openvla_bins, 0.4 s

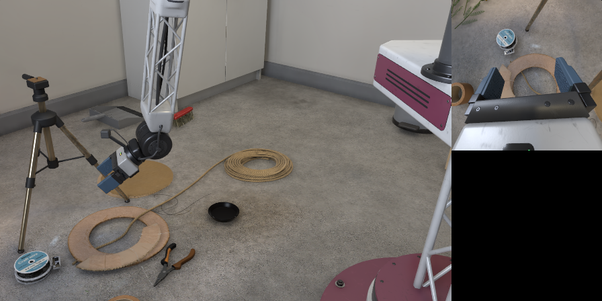R -360 81 1266, -79 61 6, -27 -44 86, 94. Camera 876, 2 -89 -45

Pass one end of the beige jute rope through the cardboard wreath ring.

done
